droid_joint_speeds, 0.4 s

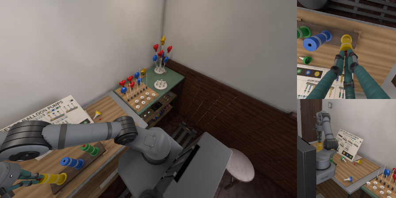R joints -26 -41 50 58 -25 86 -11, 384 508 220, 0 0 -100, -81 59 0, 10. Torso joints 810. Base. Camera -5 115 848, 45 -44 -78, -70 -71 0

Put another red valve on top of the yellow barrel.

[0.01, -0.01, 0.04, 0.01, 0.02, -0.06, 0.02, 1.00, -0.001, 0.000, 0.000, 0.000]
